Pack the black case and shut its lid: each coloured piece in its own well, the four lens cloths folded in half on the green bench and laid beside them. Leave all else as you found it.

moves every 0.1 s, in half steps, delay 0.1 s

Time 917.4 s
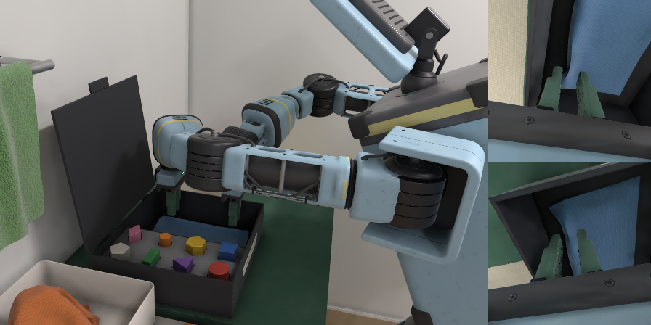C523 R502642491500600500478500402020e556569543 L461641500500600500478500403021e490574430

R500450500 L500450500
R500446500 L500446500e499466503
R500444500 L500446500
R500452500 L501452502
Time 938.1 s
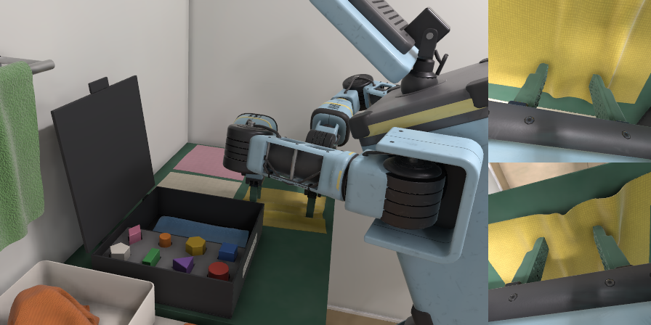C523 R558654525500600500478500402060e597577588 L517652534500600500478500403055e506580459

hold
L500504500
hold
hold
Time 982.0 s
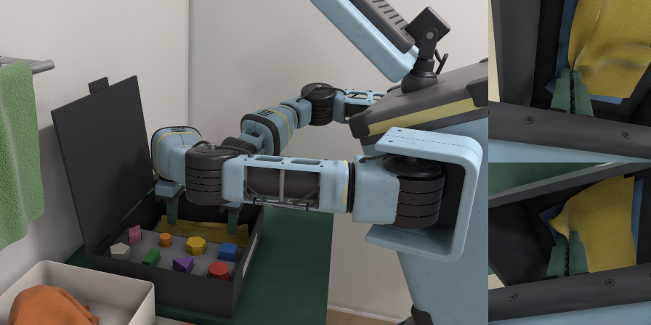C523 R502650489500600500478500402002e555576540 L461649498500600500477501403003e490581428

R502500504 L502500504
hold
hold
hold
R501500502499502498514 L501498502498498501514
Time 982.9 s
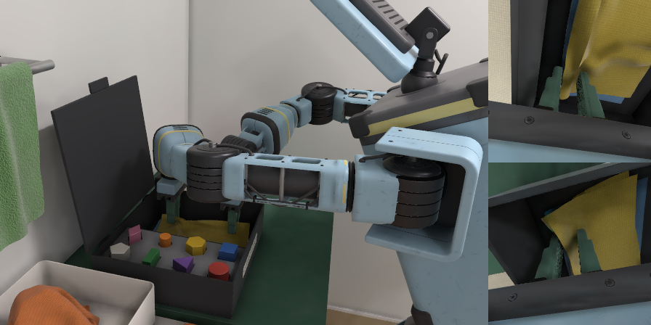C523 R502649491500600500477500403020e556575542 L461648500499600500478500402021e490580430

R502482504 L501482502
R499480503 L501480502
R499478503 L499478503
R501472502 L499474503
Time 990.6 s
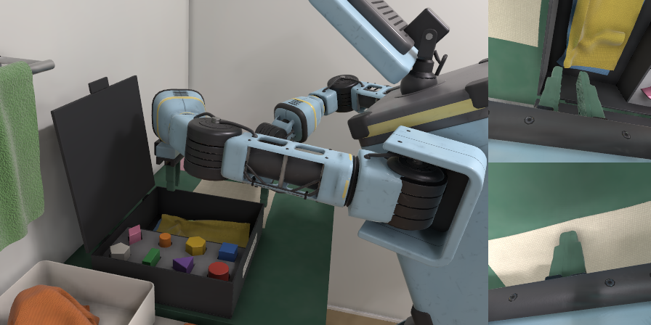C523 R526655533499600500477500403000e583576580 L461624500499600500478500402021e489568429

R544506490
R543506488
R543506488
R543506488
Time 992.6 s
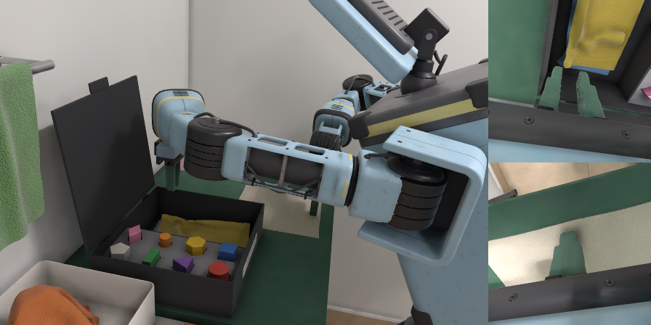C523 R560654524499600500477500403000e597578588 L461624500499600500478500402021e489568429

R506504499 L508500507
R506502499 L516498514
R504500500 L524498522
R503498501499500498500 L527498527
R500496500 L531500532501500497500
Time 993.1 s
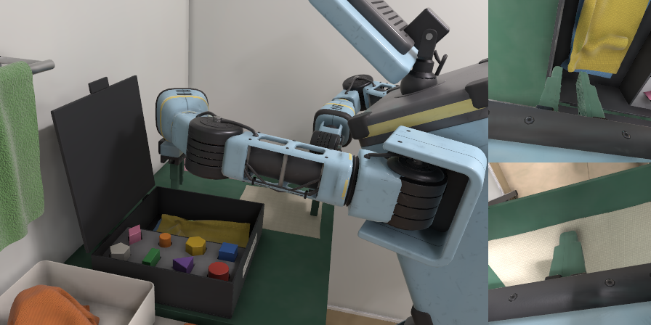C523 R561654524500600500477500403000e597578588 L465624504499600500478500402021e490568432

R498494501 L535500534
R498494501 L536500532
R498494501 L536500532500500500540
R498496501 L537502531e511494523
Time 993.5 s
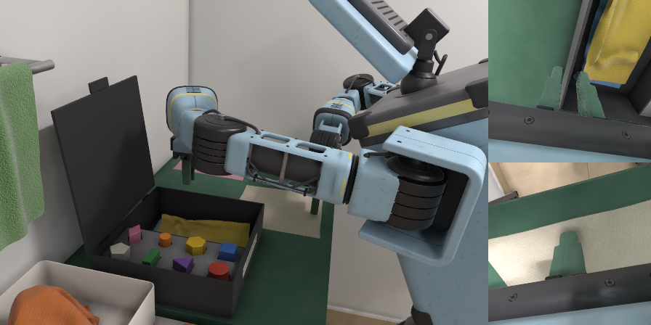C523 R561653524500600500477500403000e597577589 L472624511500600500478500402021e492569437

R496496502499498498540 L539506530
R496496500499498498540 L537510526
R496496500500500500540 L538514524
R496496500500500500540 L537516522
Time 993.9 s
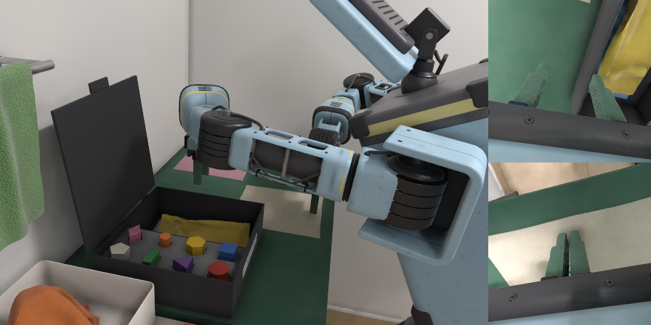C523 R560652524501600499478500402019e597576588 L480626517500600500478500402061e494569442

R496496502500500500534 L539518521
R495498503 L539518521
R494498501 L541518520
R494498501 L539518521
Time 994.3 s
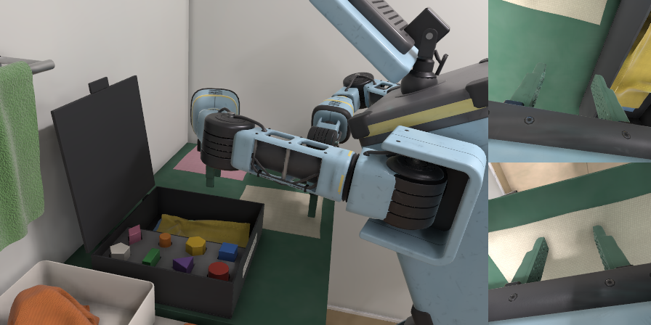C523 R559652525501600500478500402060e596576588 L488629522500600500478500402061e496571446

R494498501 L539520521e512504519
R495500503 L539520521
R495500503 L538518519
R494500501 L538518519
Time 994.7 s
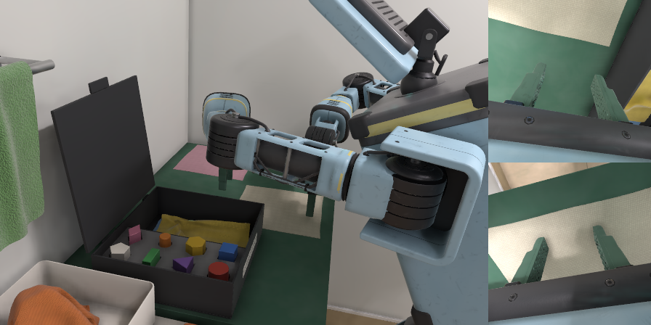C523 R558651525501600500478500402060e596576588 L497633526500600500478500402061e499573450

R494500501 L538520519
R495502503 L538522519
R495502503 L536526518
R496504500 L534528515
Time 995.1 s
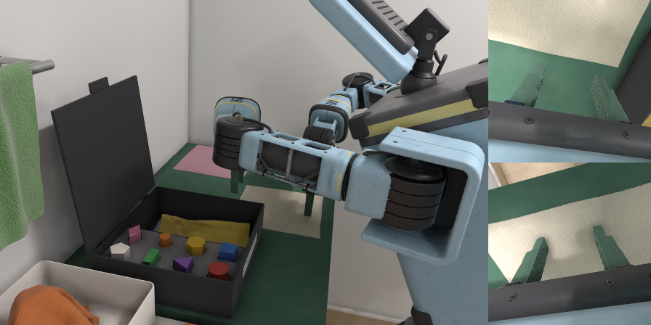C523 R557652525501600500478500402060e596576588 L505638530500600500478500402061e502576455

R496504500 L533532513
R496504502 L531534514
R498504501 L529534513e515514517
R500506500 L525532510e512512512
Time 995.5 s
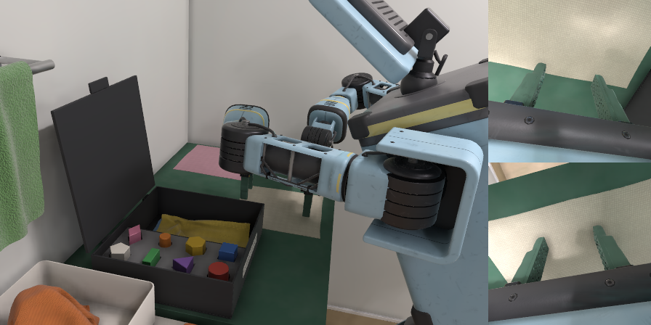C523 R556652526501600500478500402060e595576588 L511645533501600500478500402061e505579458

R500506500 L519530506e510514506
L511526504502502499500e505514502
R500502500 L504520503
L498512501
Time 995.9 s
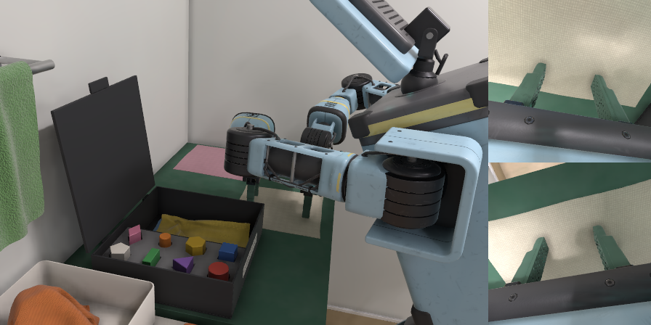C523 R556653526501600500478500402060e595577587 L515651535501600501477501403061e506582460

hold
hold
hold
R500502500
R500504500 L500504500
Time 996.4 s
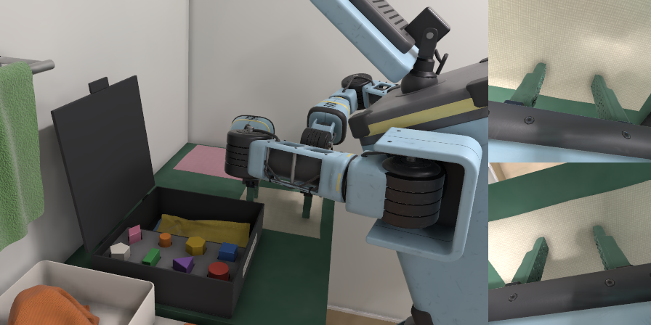C523 R556653526501600500478500402060e595577587 L515652535501600501477501403061e507582460

R500506500 L500506500
R500506500 L502508499
R500506500 L500506500
R500506500 L500506500
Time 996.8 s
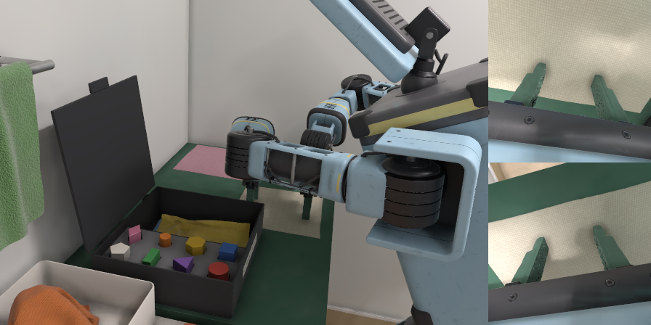C523 R556655526501600500478500402060e595577587 L515653535501600501477501403061e507583460

L500508500
hold
hold
L500506500500500500500
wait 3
R500506500500500500490 L500506500500500500490
R500506500500500500490 L500506500500500500490
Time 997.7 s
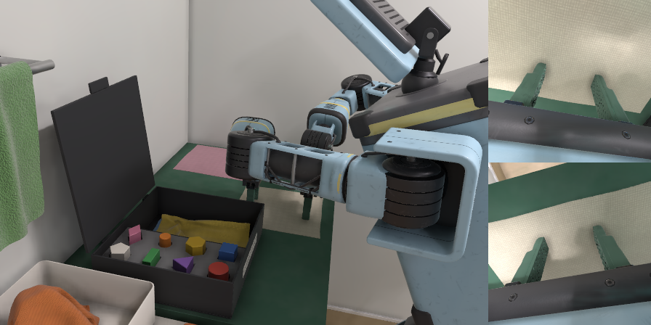C523 R556655526501600500478500402060e595577587 L515653535500600501478501403061e507583460

hold
hold
R500504500500500500491 L500506500500500500490
L500506500500500500490
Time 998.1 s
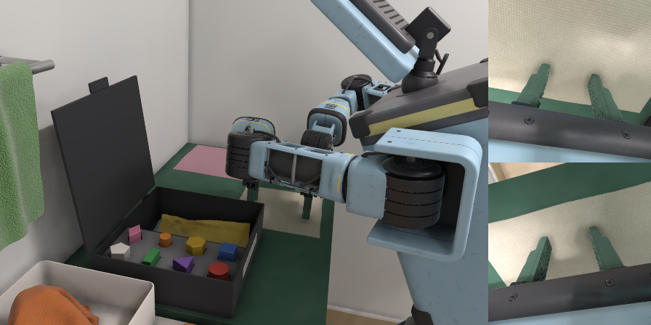C523 R556655525501600500478500402050e595577587 L515653535500600501478501403045e507583460

R498506501
hold
R499506503499500498492 L500506500499500498492
hold
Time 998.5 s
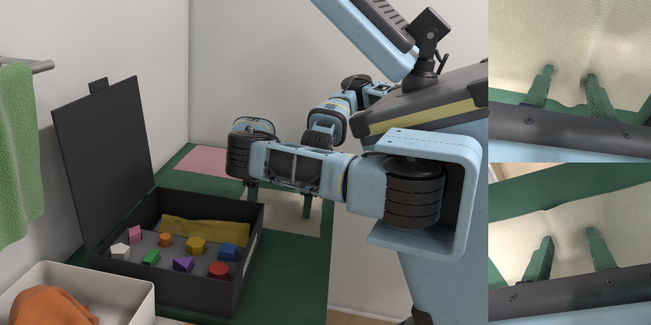C523 R556655525501600500478500402037e595577587 L515653535500600501478501403043e507583460

R500506500
L500508500
R500504500498500501490 L500508500498500501490
R500506500498500501490 L500506500500500500490
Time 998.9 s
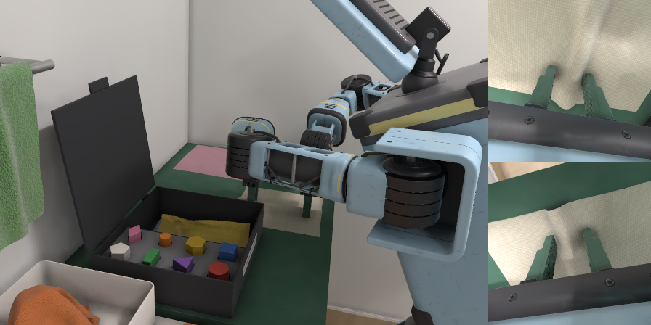C523 R556655525501600500478500402030e595577587 L515653535501600500478501403030e507583460

R500506500500500500500
hold
R500504500500500500493 L499506498498500501493
hold
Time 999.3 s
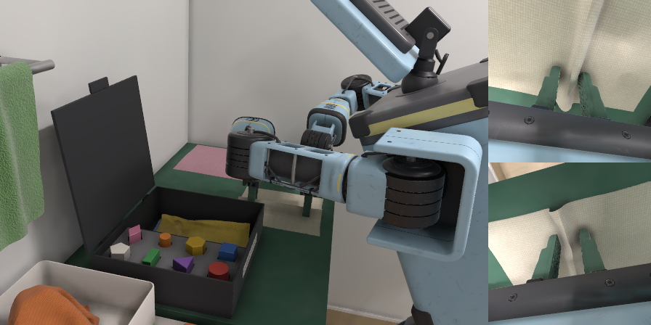C523 R556655525501600500478500403021e595578587 L515653535501600501478501403026e507583460

R500506500 L499508498
hold
R500506500499500498490 L499506498500500500490
R500506500499500498490 L499506498499500498490
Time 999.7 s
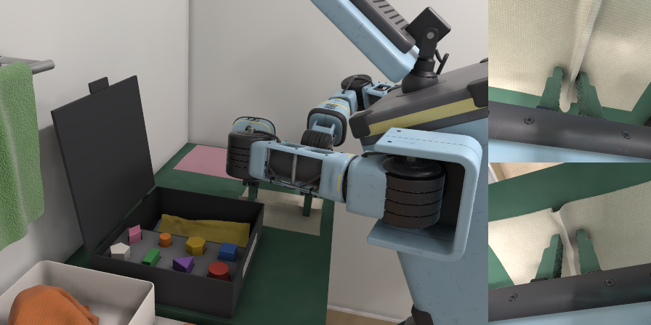C523 R556655525501600500478500403014e595578587 L515653535500600500478500403014e507583460

hold
hold
R500506500500500500494 L499506498498500501495
R500506500500500500494 L499508498498500501495
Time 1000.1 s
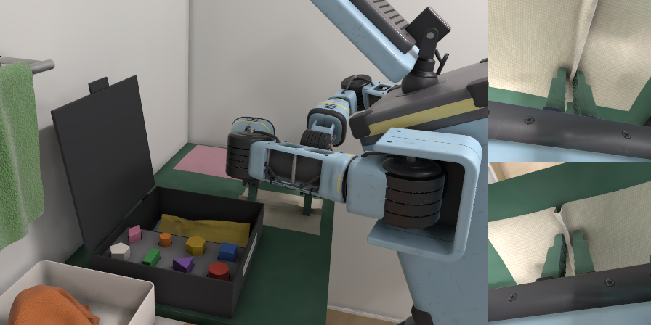C523 R556655525501600500478500403005e595578587 L515653535501600500478501403005e507583460

L500506500
L500506500500500500500
L499506498500500500495
hold
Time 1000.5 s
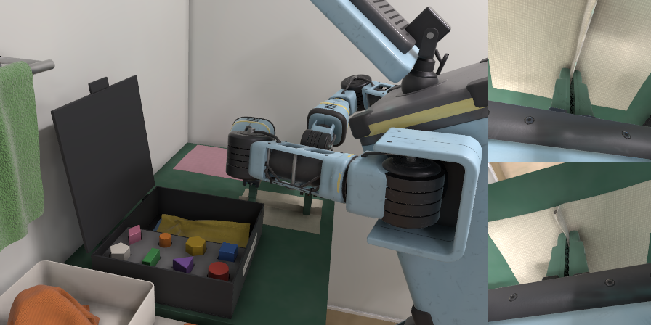C523 R556655525501600500478500403002e595578587 L515653535500600500478500403002e507583460

hold
hold
L500508500
hold
hold
L499506498
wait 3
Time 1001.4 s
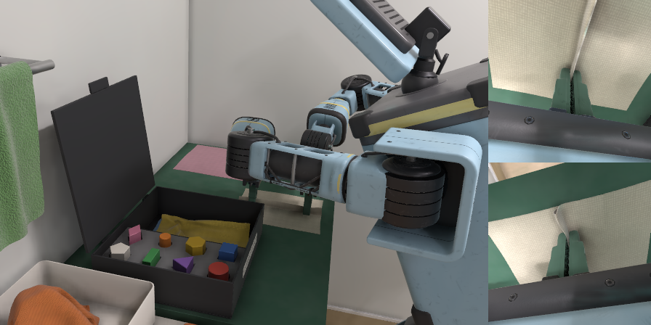C523 R556655525501600500478500403002e595578587 L515653535500600500478500403002e507583460

hold
hold
L500508500
hold
hold
L499506498
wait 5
L500508500
hold
hold
L499506498
hold
hold
hold
